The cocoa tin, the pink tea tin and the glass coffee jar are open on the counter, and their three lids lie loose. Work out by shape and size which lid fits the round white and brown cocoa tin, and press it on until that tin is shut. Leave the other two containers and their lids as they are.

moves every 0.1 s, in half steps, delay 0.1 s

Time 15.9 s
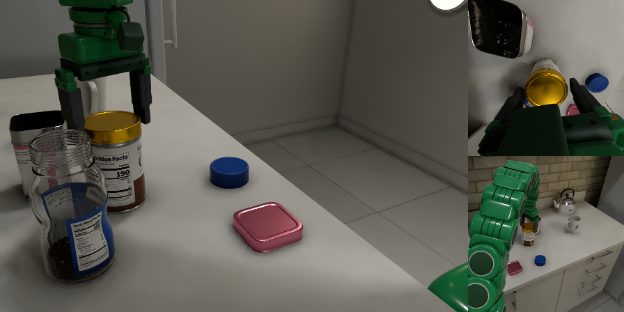C526 R457562389500600500568500574094e517463378

hold
R500496500
R500482500
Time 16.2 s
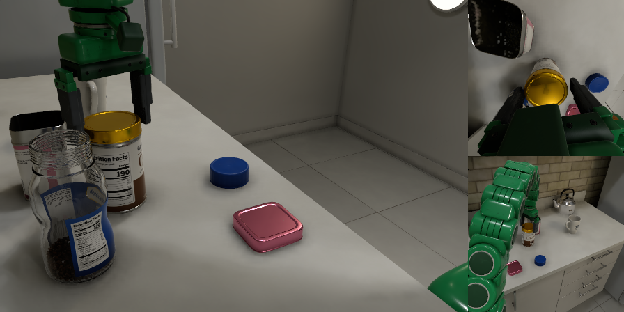C526 R457562389500600500568500574094e517463378

R501464498
R505442497
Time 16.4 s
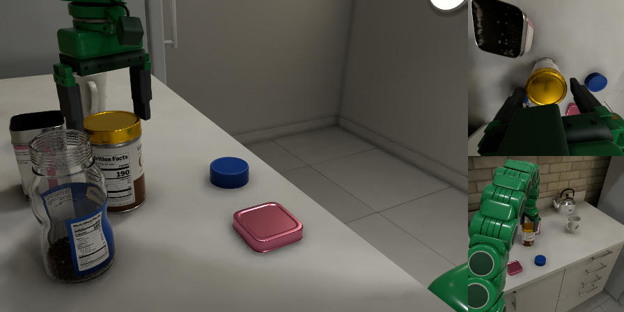C526 R457559389500600500568500574094e518461378

R511428496
R531434492
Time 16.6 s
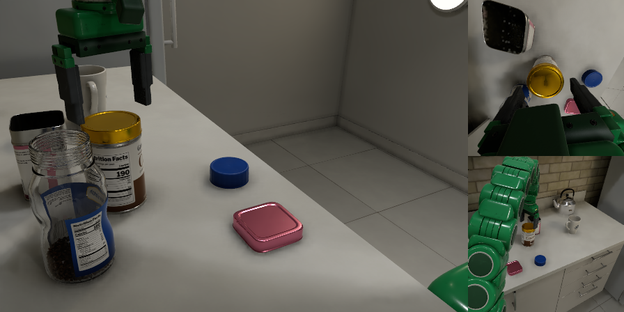C526 R458551389499600500568500574094e521457377

R549452487e552462498
R545468488
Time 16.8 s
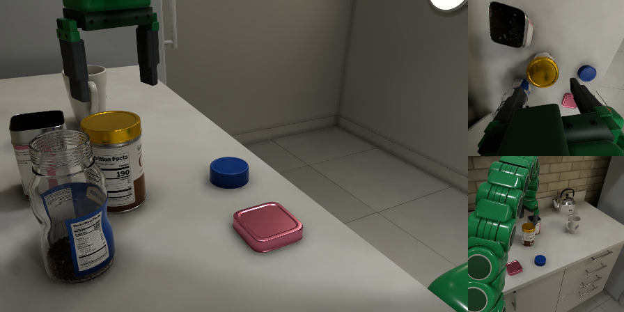C526 R463545387499600500568500574094e527453377

R532478491
R518490494
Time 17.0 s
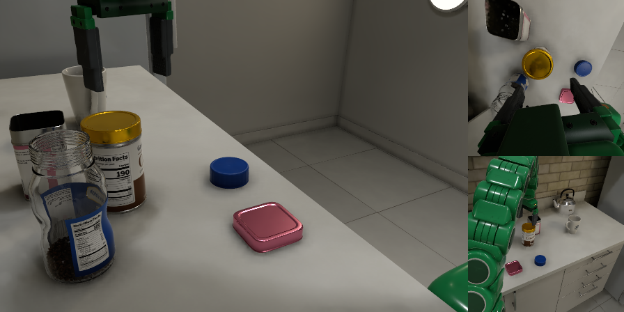C526 R467542386499600500567500574094e531450376

hold
hold
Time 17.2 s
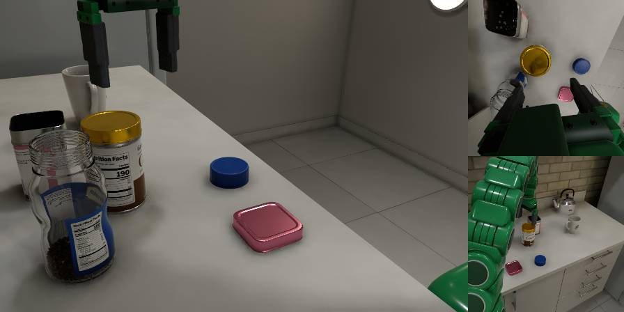C526 R468542386499600500568500574094e531450376

hold
hold
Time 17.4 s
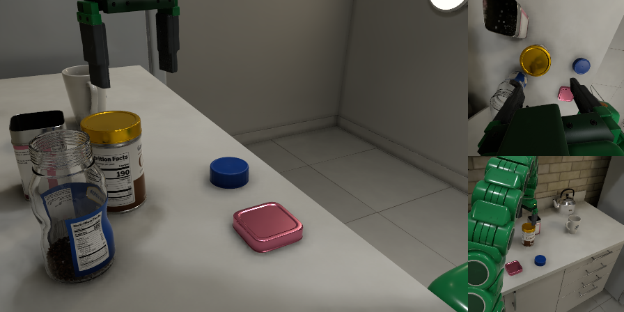C526 R468542386500600500568500574094e531450376

hold
hold
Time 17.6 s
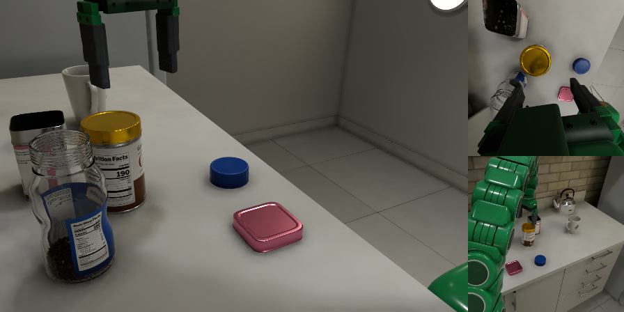C526 R468542386500600500568500574094e531450376

hold
hold
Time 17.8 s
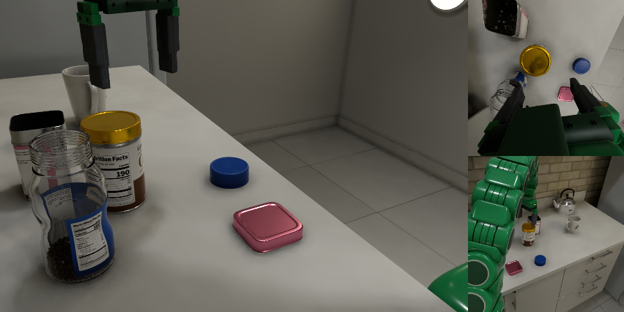C526 R468542386500600500568500574094e531450376

hold
hold
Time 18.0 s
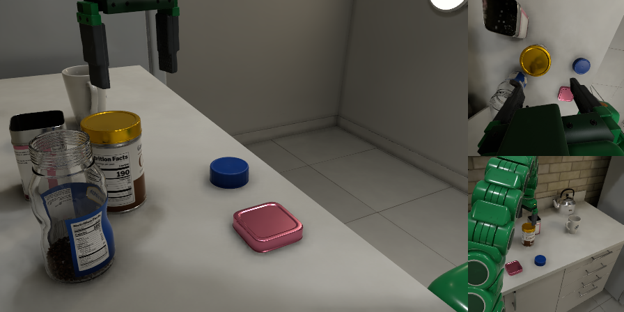C526 R468542386500600500568500574094e531450376

done
